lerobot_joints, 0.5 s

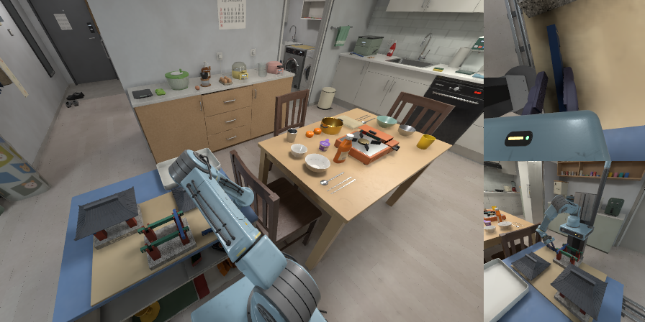R joints -14 71 -39 120 62 100 -35, 461 15 33, 5 72 -69, 100 -7 0, 27. Torso joints 544. Base. Camera 13 141 810, 66 -39 -65, -51 -86 0
{"j1.pos": -14.0, "j2.pos": 71.2, "j3.pos": -39.2, "j4.pos": 119.6, "j5.pos": 62.5, "j6.pos": 100.1, "j7.pos": -34.9, "grip.pos": 38, "t1.pos": 543.5, "forward.pos": 0.0, "left.pos": 0.0, "turn_left.pos": 0.0}

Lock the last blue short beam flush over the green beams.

{"j1.pos": -14.1, "j2.pos": 71.7, "j3.pos": -39.0, "j4.pos": 119.6, "j5.pos": 62.9, "j6.pos": 100.1, "j7.pos": -35.2, "grip.pos": 38, "t1.pos": 542.8, "forward.pos": 0.0, "left.pos": 0.1, "turn_left.pos": 0.0}
